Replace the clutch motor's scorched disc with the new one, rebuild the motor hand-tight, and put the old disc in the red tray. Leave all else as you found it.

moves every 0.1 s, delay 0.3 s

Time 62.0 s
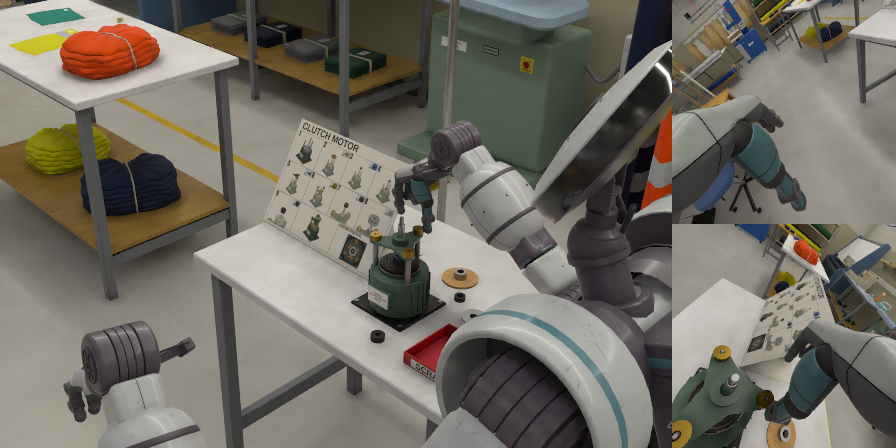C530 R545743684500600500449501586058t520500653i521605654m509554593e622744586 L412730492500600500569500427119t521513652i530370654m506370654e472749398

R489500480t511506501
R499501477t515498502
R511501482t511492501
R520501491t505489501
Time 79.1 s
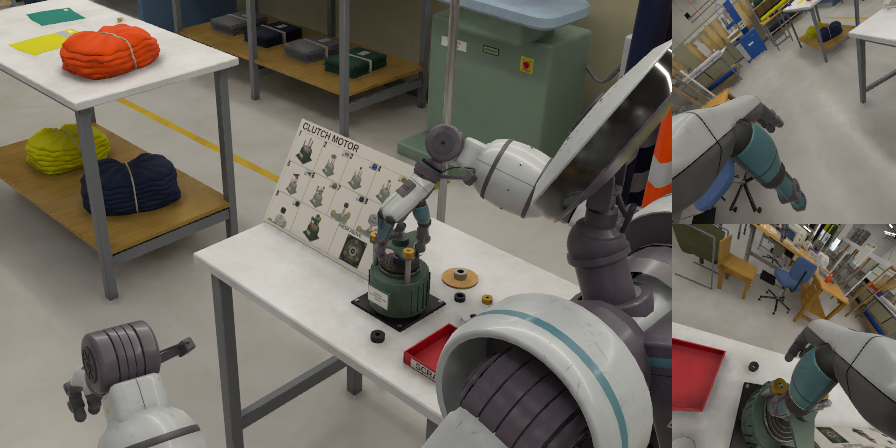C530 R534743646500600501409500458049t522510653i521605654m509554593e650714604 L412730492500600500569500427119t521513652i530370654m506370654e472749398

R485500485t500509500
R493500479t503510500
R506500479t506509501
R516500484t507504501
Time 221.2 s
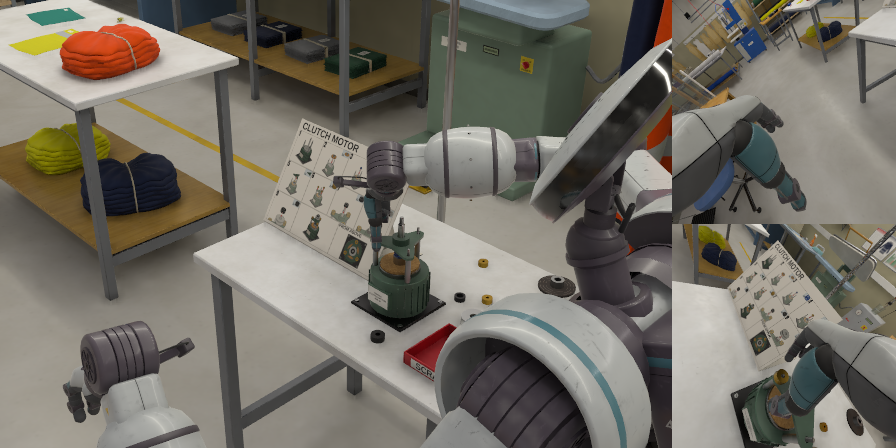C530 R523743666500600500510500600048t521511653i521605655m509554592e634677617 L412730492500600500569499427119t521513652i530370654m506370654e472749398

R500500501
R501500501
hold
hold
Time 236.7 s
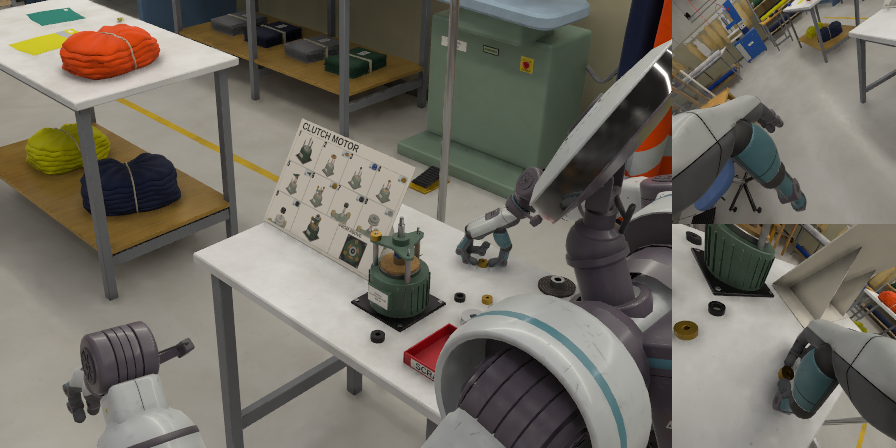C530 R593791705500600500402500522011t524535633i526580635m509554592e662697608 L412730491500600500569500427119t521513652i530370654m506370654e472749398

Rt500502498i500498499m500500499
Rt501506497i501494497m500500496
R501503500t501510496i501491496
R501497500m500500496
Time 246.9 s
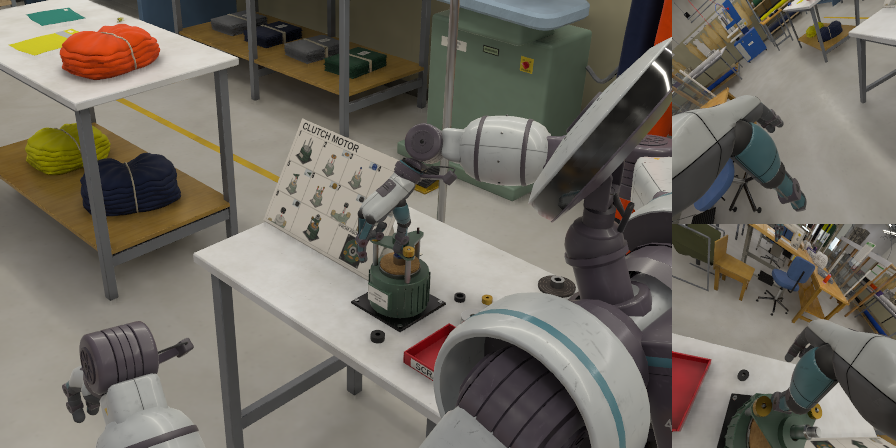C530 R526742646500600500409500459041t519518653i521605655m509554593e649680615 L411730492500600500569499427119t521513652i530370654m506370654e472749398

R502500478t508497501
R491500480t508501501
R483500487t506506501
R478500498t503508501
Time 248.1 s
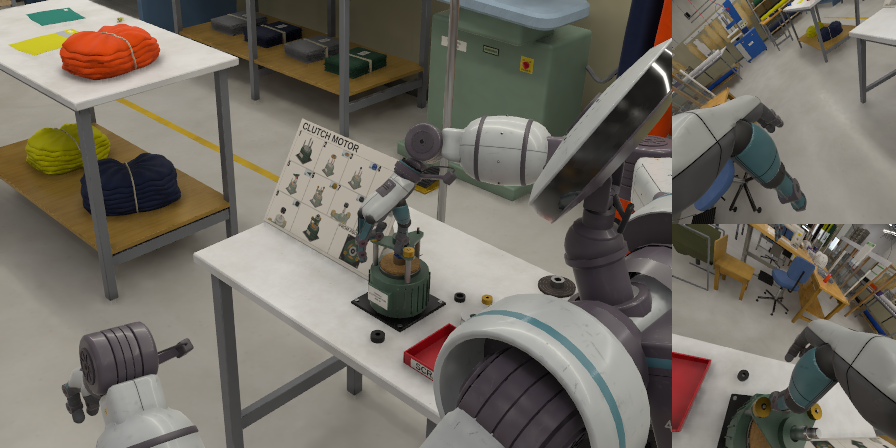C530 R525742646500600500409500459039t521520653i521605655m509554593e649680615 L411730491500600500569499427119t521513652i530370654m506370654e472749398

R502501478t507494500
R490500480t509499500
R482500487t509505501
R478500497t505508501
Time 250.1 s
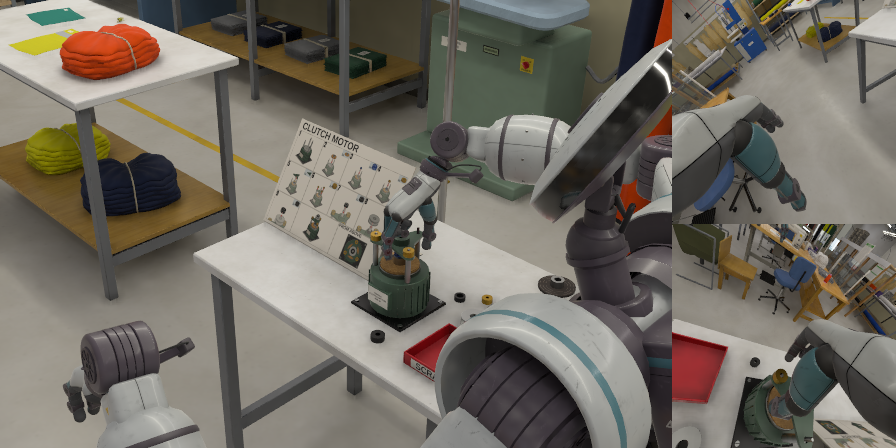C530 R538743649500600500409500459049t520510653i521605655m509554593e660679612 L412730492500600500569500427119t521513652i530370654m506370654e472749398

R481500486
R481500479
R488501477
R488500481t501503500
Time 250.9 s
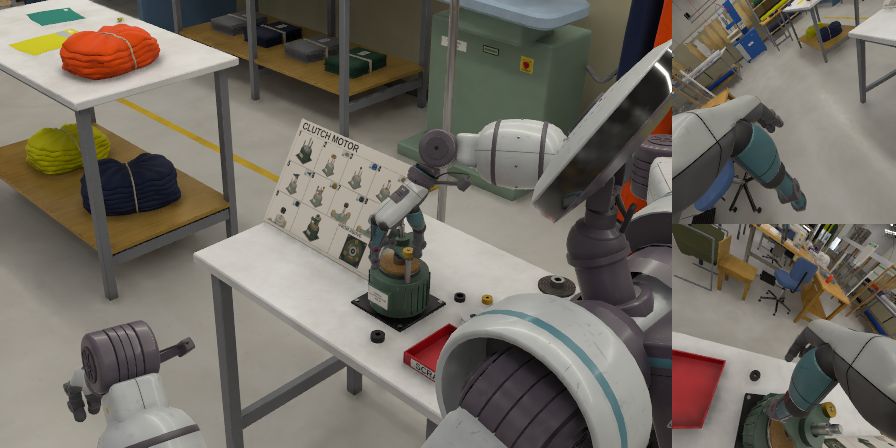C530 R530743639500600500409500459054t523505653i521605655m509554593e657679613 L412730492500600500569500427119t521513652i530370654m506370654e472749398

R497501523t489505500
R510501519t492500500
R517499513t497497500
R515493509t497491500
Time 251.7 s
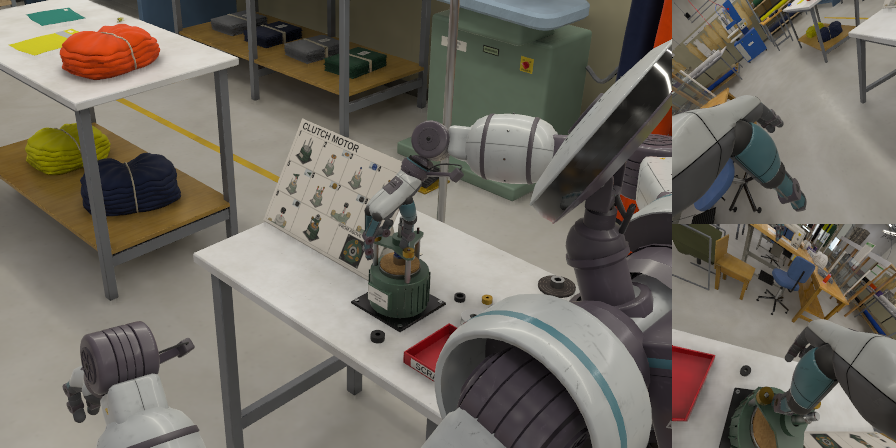C530 R529741648500600500409500459044t518515653i521605655m509554593e651679614 L412730491500600500569500427119t521513652i530370654m506370654e472749398

R527503501t502501500e522496495
R519512501t501501500
R508516501
R500514500
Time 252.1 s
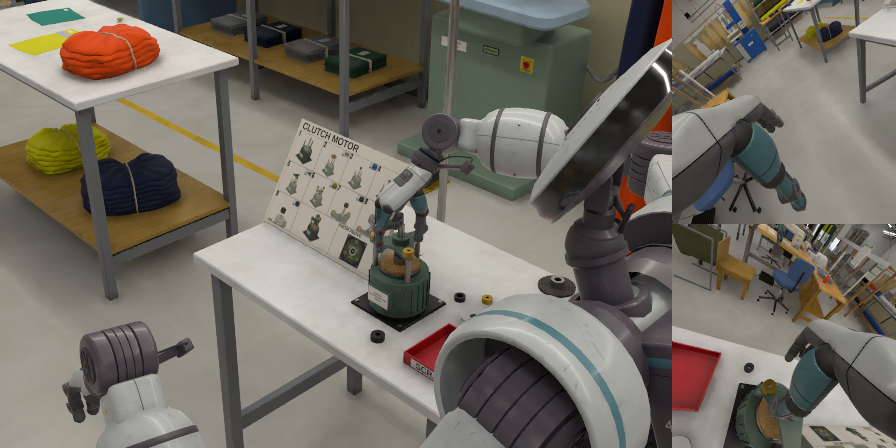C530 R535738648500600500409500459050t521510653i521605655m509554593e656678614 L411730491500600500569500427119t521513652i530370654m506370654e472749398

hold
hold
hold
hold
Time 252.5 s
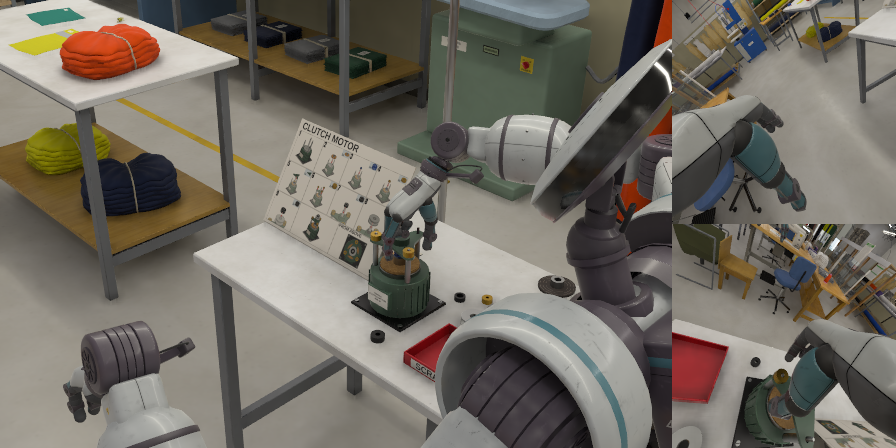C530 R539743649500600500409500459049t521510653i521605655m509554593e660679612 L412730492500600500569499427119t521513652i530370654m506370654e472749398

hold
R490500493
R481500486
R481500479
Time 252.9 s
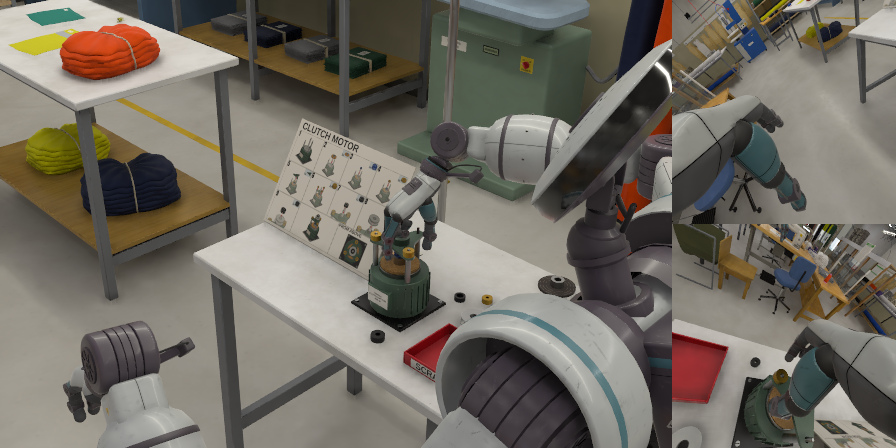C530 R539743649500600500409500459049t521510653i521605655m509554593e660679612 L412730491500600500569500427119t521513652i530370654m506370654e472749398

R487500478e498498501
R488500481e496497502
R483499488t501507501
R479500498t499508501
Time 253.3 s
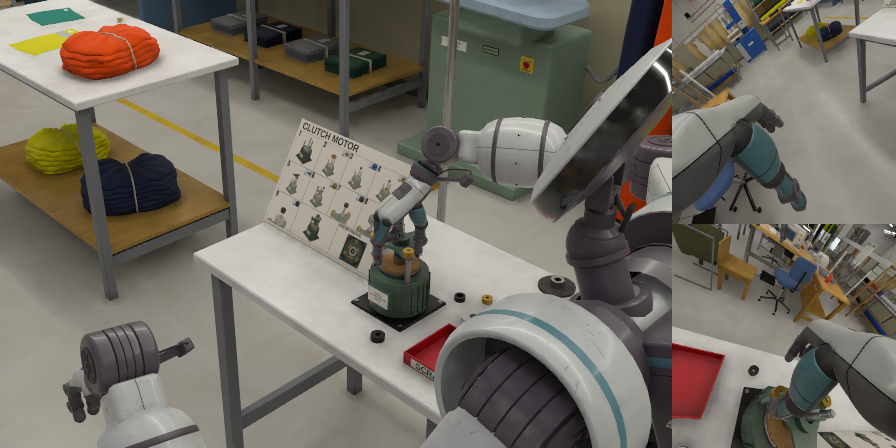C530 R532743643500600500409500459053t520506653i521605655m509554593e657679613 L411730492500600500569499427119t521513652i530370654m506370654e472749398

R480500509t497509500
R488500518t493507500
R496500522t489505499
R500494517t491499499
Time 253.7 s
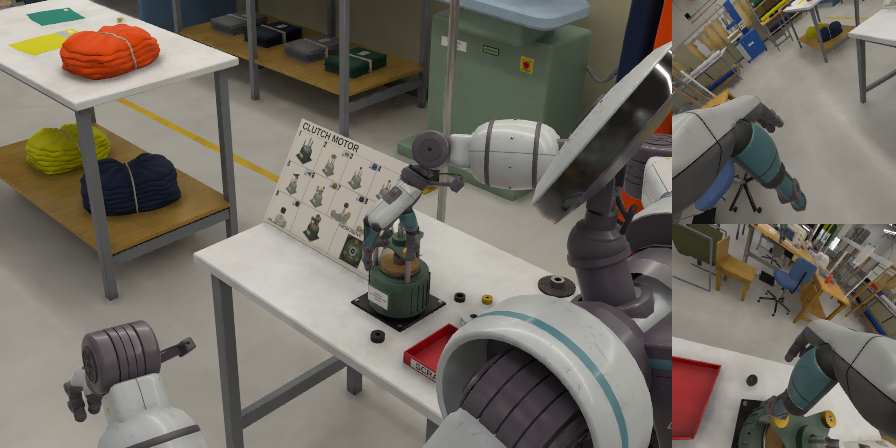C530 R526743639500600500409500459051t529508654i521605655m509554593e653679614 L412730491500600500569500427119t521513652i530370654m506370654e472749398

R501488509t496497499
R508485504t500496500
R519489503t503496501
R534497506e527493495
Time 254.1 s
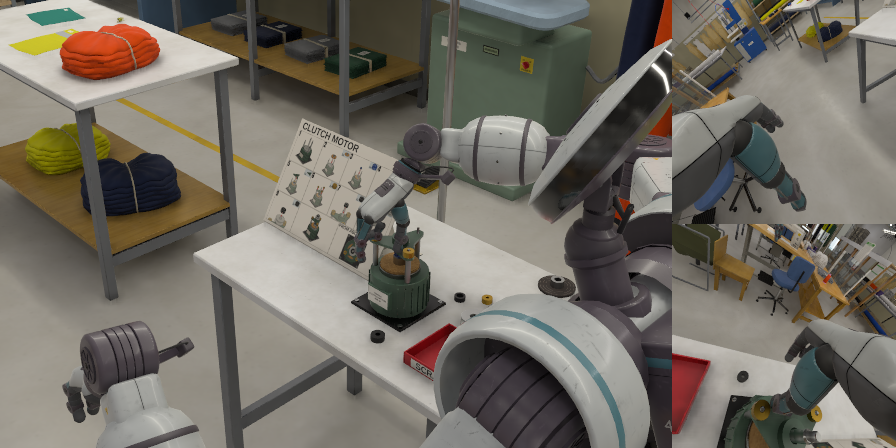C530 R524741646500600500409500459044t518516653i521605655m509554593e648680615 L412730492500600500569499427119t521513652i530370654m506370654e472749398

R541504508
R529512506
R511517502
R500513500
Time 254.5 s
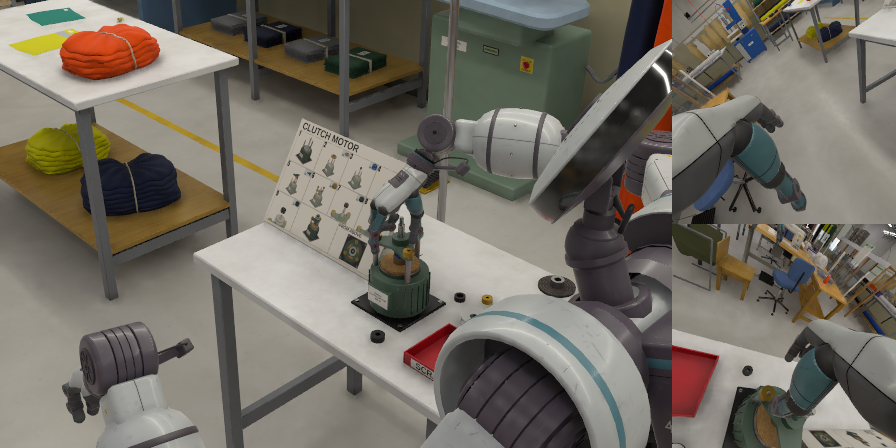C530 R534738648500600501409500459048t520511654i521605655m509554593e654678614 L411730491500600500569500427119t521513652i530370654m506370654e472749398

hold
hold
hold
hold
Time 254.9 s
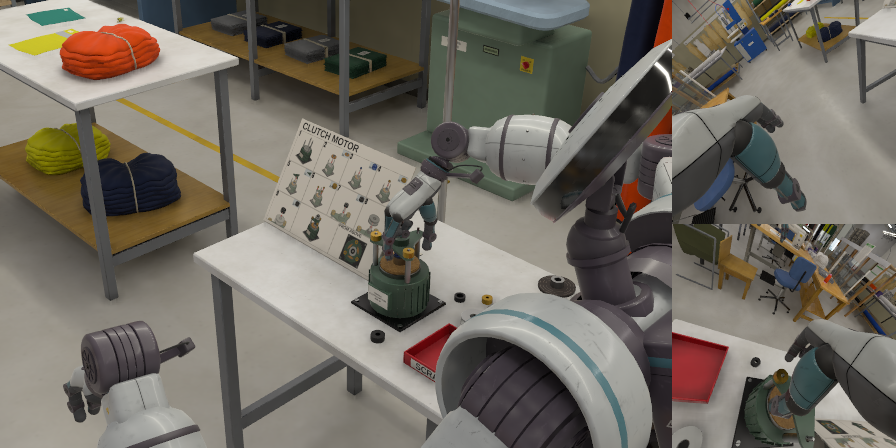C530 R539743649500600500409500459048t521511654i521605655m509554593e660679612 L412730492500600500569500427119t521513652i530370654m506370654e472749398

hold
R499489500t501503497i500497497
R500476500t502507490i501493491
R506464502500502500500t503511483i502491486e507485500
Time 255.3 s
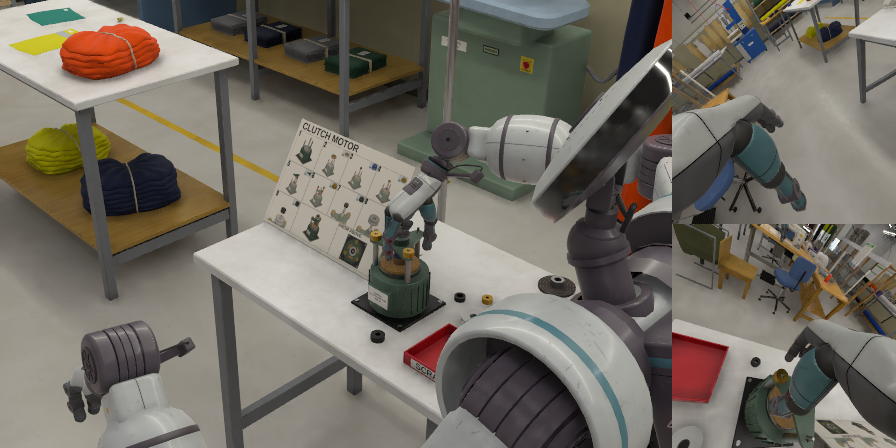C530 R539743649500600500409500459048t521511654i521605655m509554593e660679612 L412730492500600500569500427119t521513652i530370654m506370654e472749398

R515463505500505500500t502509483i503491484
R533474512500511500500t501507489i502492489
R550491517500516500500t500507495i501497495
R559500521500519500500i500497499
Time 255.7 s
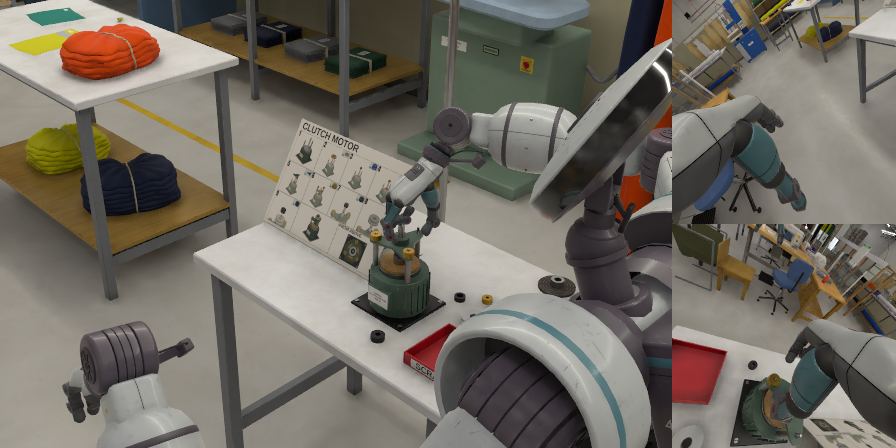C530 R540732649500600500408500460033t523521641i523595643m509554593e661676612 L411730492500600500569499427119t521513652i530370654m506370654e472749398

R560502521500520500500t500501500i500497500
R558506520499521500500e547489476
R556511519500522500500i500499500
R551522518500524500500t500503499i500498499m500500499
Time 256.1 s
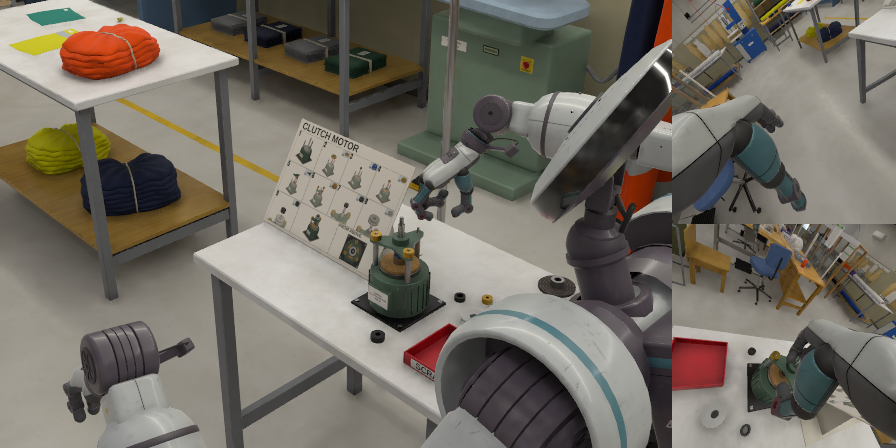C530 R561728656500600501401500483022t524529633i525589635m509554593e678672606 L412730492500600500569500427119t521513652i530370654m506370654e472749398

R546535515500526500500t500501500i500499500m500500501
R536547513500527500500t500502499i500498499m499500500
R527554509501526499500t500500501i500501500m500500501
R517560506501524499500
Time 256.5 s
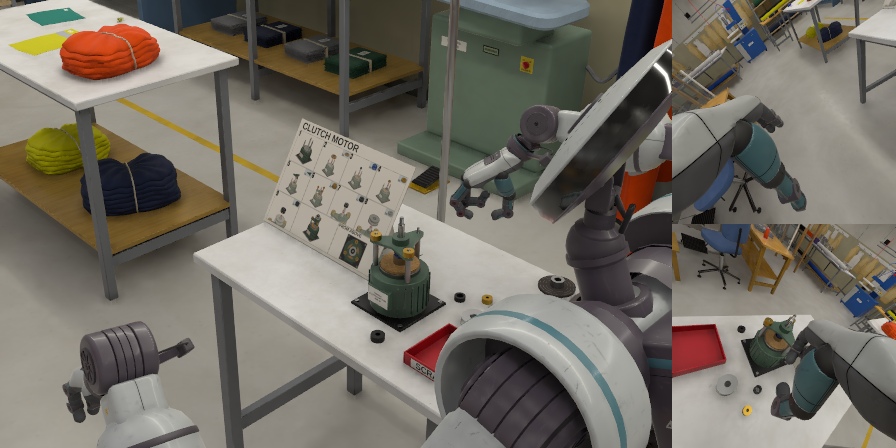C530 R583735664500600500401500516021t524529633i525587635m509554592e696668596 L412730491500600500569500427119t521513652i530370654m506370654e472749398

R510561504501523500500t500499500i500501501
R505562501501521500500
R502560500502519500500
R500551500502516500500e487511509
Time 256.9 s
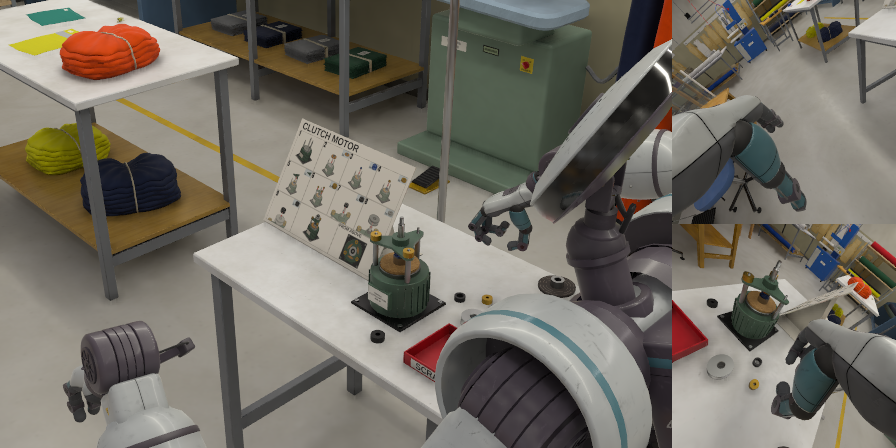C530 R594757668500600499414501551020t524530634i525587634m509554593e703669591 L412730491500600500569500427119t521513652i530370654m506370654e472749398

R498538500501512500500e488509508
R498519500
R499508499501502499500
hold
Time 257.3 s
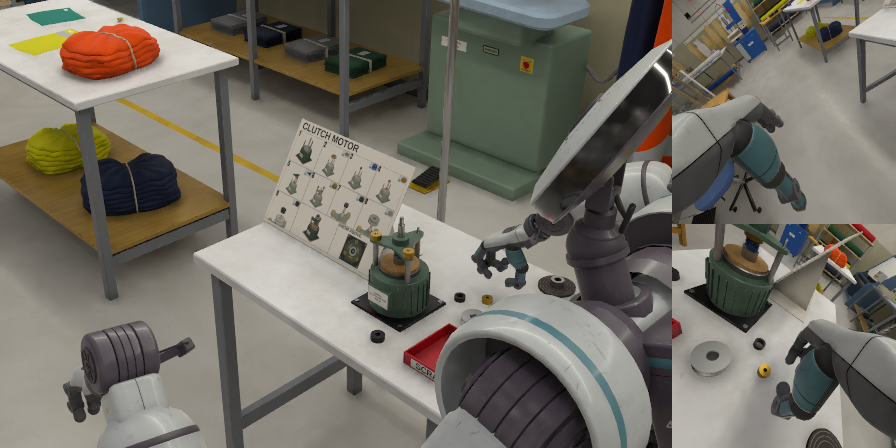C530 R596780668500600499430500571021t524529633i525587635m509554593e700674593 L412730492500600500569500427119t521513652i530370654m506370654e472749398

hold
R493505495
R487510492
R485513491
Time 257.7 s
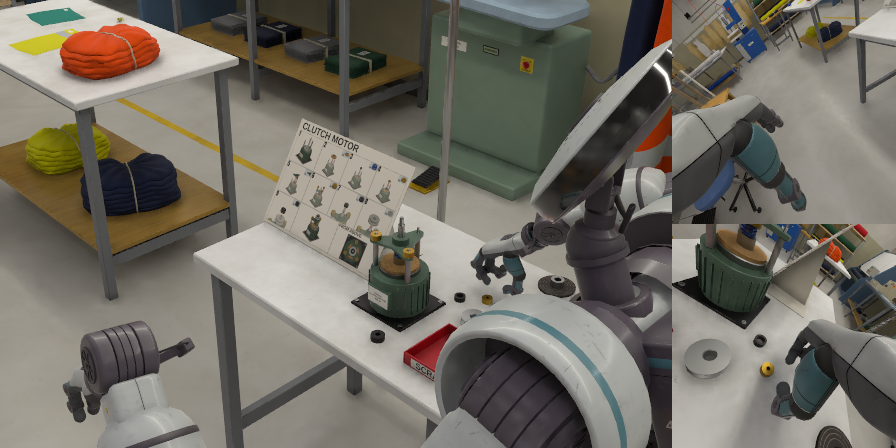C530 R595783668500600500433500574021t524529633i525587635m509554593e698675594 L412730491500600500569500427119t521513652i530370654m506370654e472749398

R488513493
R493513496
R497512498
R499508499
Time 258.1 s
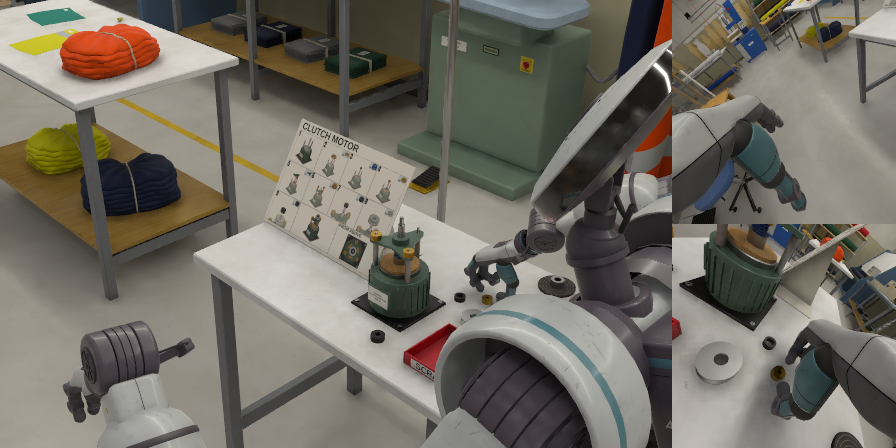C530 R590787665500600500432500574021t524529633i525587635m509554593e696677596 L412730492500600500569499427119t521513652i530370654m506370654e472749398

hold
hold
hold
R501503499t500501500i500500501
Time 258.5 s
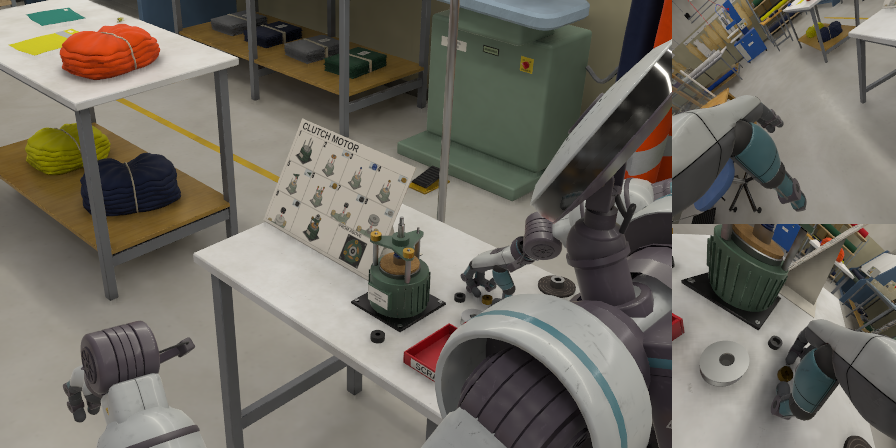C530 R589790665500600501433499574021t524529633i525586634m509554593e694679597 L412730491500600500569500427119t521513652i530370654m506370654e472749398

R501502499t500505500i500497501
hold
Ri500496501
Rt500502500i500496501
Ri500496501
Rt500502500i500496501
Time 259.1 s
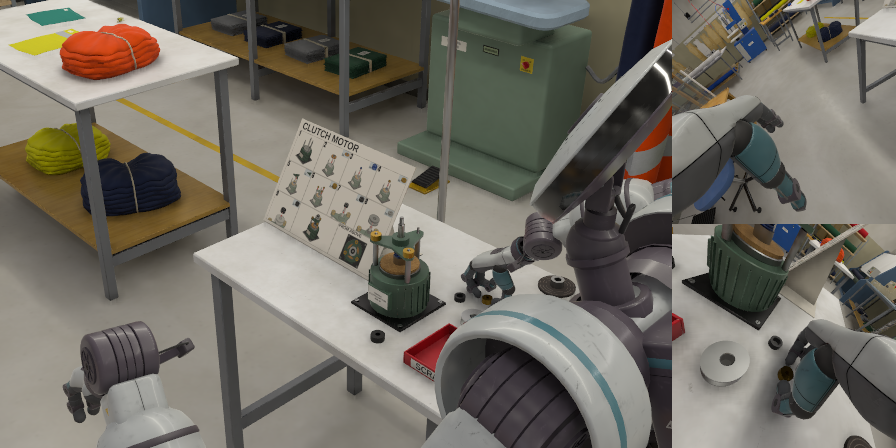C530 R589790665500600500433499574016t524533633i526584634m509554593e694679597 L412730491500600500569500427119t521513652i530370654m506370654e472749398

Rt500503500i500496501
Rt500503500i500496501
Rt500503500i500496501
Rt500500499i500499500m500500499
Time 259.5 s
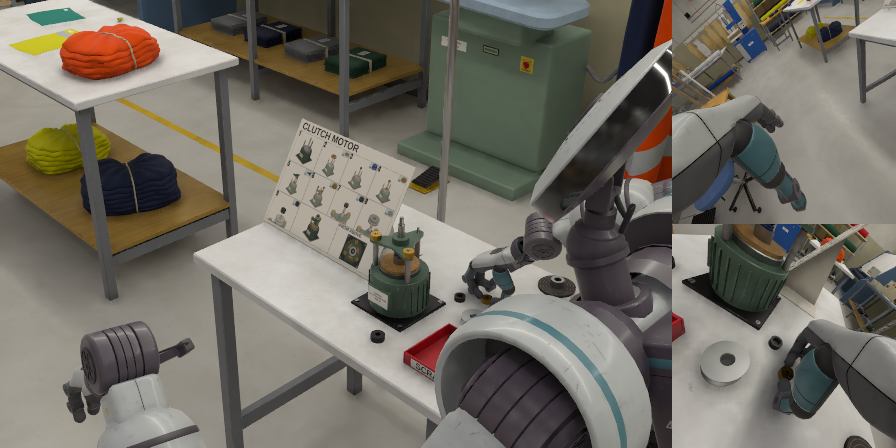C530 R589790665500600500433499574012t524535633i526580634m509554593e694679597 L412730491500600500569500427119t521513652i530370654m506370654e472749398

Rt501504498i501496498m500500497
Rt501508496i502493496m500499496
R500501500t501509497i501492497m500500496
R500496500t500509497i501491497m500500496
R500489500m500500496
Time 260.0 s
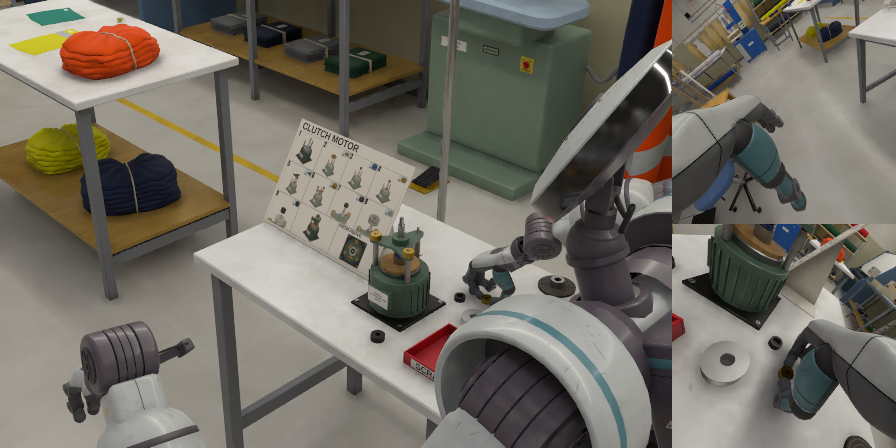C530 R589790665500600500433500574009t524537633i526577634m509554592e694679597 L412730491500600500569500427119t521513652i530370654m506370654e472749398

R500479500t501509497i502490496m500500496
R500473500t501509497m500500496
R501481500m500500496
hold
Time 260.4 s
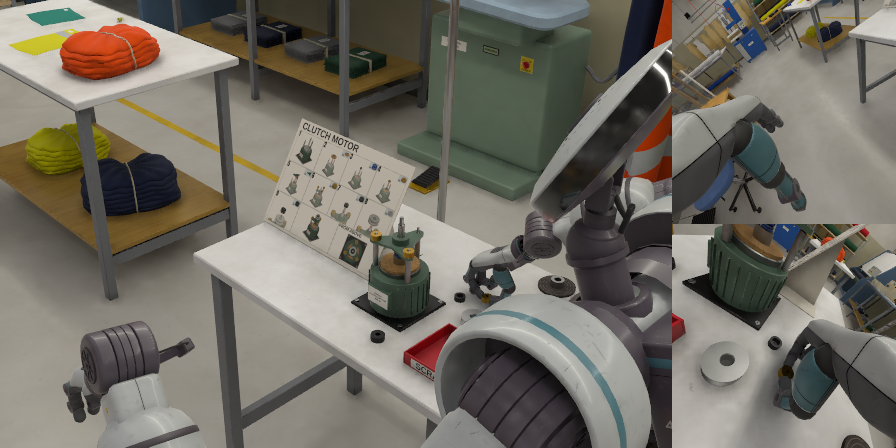C530 R589789665500600500433500574007t524538632i526577635m509554587e695678596 L412730492500600500569500427119t521513652i530370654m506370654e472749398

R499500500m500500497
hold
Rm500501498
hold
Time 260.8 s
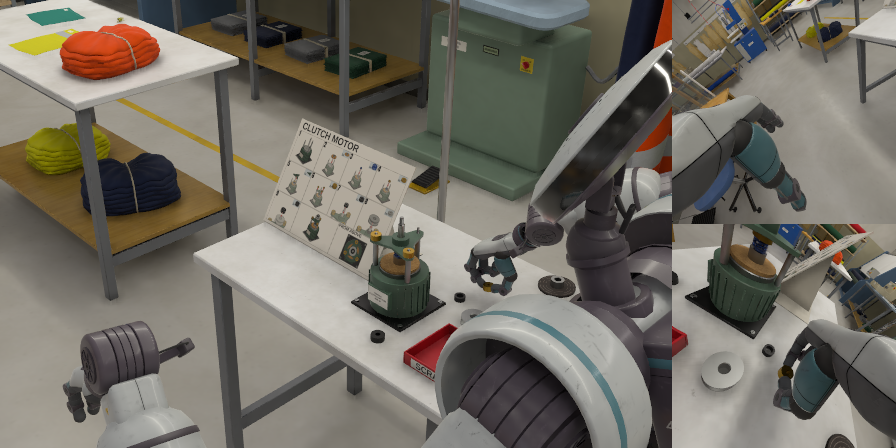C530 R589781664500600500432500574007t525538633i527577635m509554582e697676595 L412730491500600500569500427119t521513652i530370654m506370654e472749398

R500494500
R500484500
R500470500500498500500
R500457500499495500500
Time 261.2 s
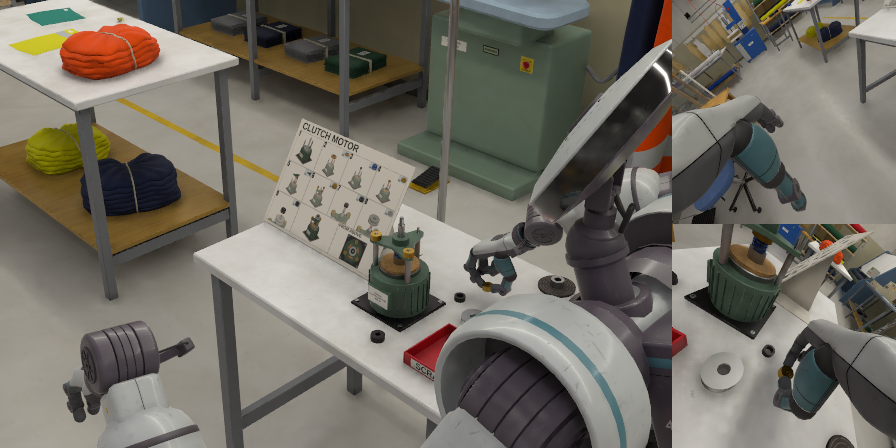C530 R589781665500600500432500574007t525538633i527577635m509555579e697676595 L412730492500600500569500427119t521513652i530370654m506370654e472749398

R500448500499494500500
R499442500500493500500
R496441500500492500500
R491441502499491500500
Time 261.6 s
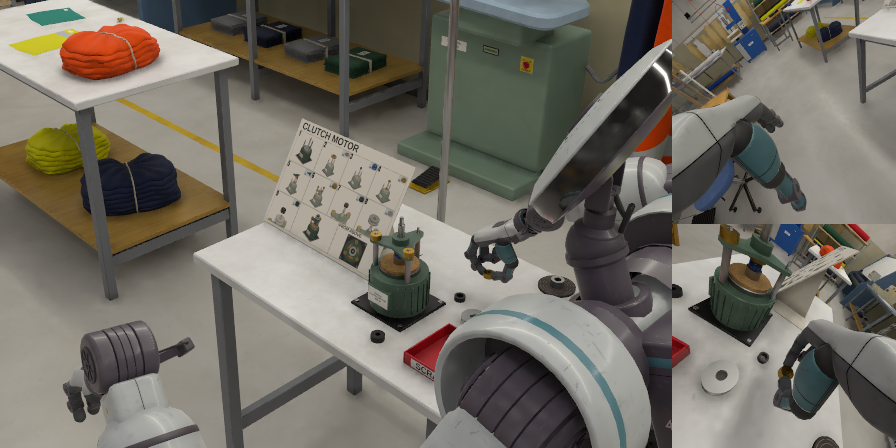C530 R589770665500600500430500572007t525538633i527576635m509555579e700672593 L412730492500600500569500427119t521513652i530370654m506370654e472749398

R482444504499491500500
R470450506499490500500e483496514
R458462508499490500500e470500522
R447474511500491500500
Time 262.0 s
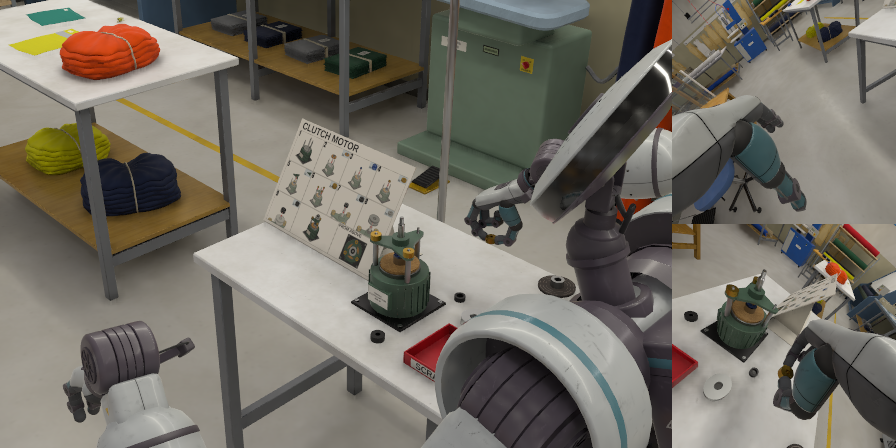C530 R588745665500600501423500564007t525538633i527576635m509555579e704668591 L412730491500600500569500427119t521513652i530370654m506370654e472749398

R441488512500492500500
R441498512500492499500
R447506510500493500500
R459521507500495500500e463509516
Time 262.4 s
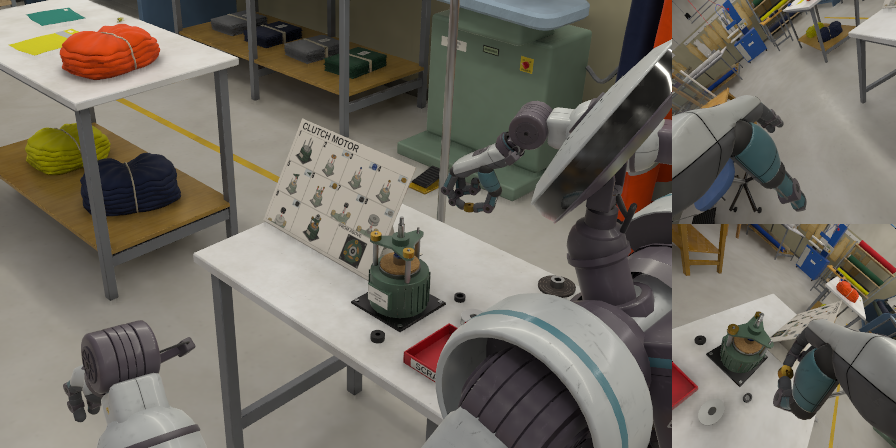C530 R572728668500600500415500552007t525538633i527576635m509555579e693668599 L412730491500600500569500427119t521513652i530370654m506370654e472749398

R476532505
R490535503501499501500
R499527500
R502514500
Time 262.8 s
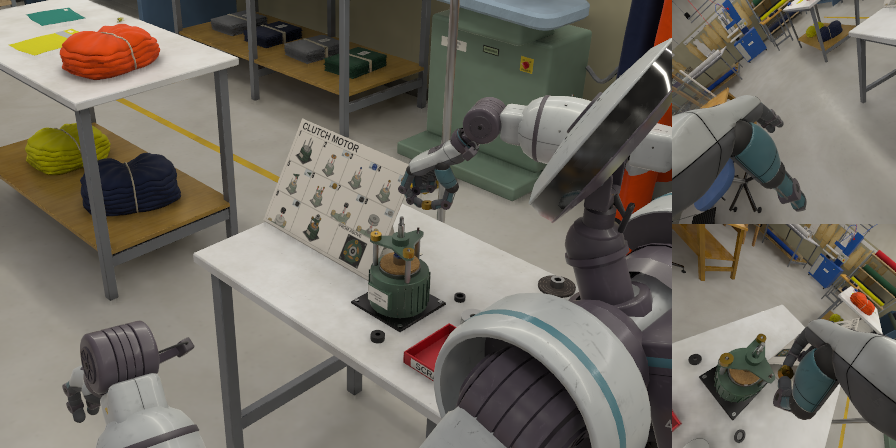C530 R550732672501600499410501544007t525538633i527576635m509555579e673672609 L411730492500600499569499427119t521513652i530370654m506370654e472749398

hold
hold
hold
R499503499
